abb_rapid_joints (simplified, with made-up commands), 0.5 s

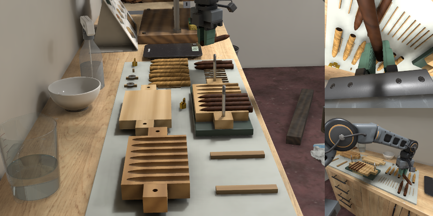R joints 56 42 66 0 72 102, 375 -473 122, 0 -1 -100, -37 93 -1, 17. Torso joints 512. Base. Camera 987 962 557, -28 -88 -40, -95 32 -3
MoveAbsJ [56.3,41.6,65.9,-0.2,72.1,102.3], v10, fine, tool0;
g_MoveTo 16.9;
Set_torso [512.3];
Set_base [0.0,0.0,0.0];

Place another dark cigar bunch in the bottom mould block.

MoveAbsJ [47.6,23.3,83.7,-0.1,73.1,61.7], v300, fine, tool0;
g_MoveTo 14.0;
